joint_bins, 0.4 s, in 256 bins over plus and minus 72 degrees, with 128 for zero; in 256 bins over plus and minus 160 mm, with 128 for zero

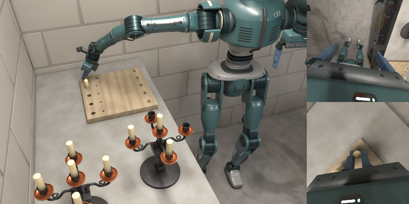R joints 122 83 104 60 81 30 -41, -116 -827 919, -15 -44 -88, -95 32 0, 19. L joints 117 12 -89 85 -64 99 -105, 417 -4 1257, 0 0 -100, 0 -100 0, 110. Torso joints 491. Base. Camera 1214 -563 1780, -77 7 -63, 10 99 -2

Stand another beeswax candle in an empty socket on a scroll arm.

125 121 118 134 135 139 128 0 128 128 128 128 128 128 128 255 128 128 128 128
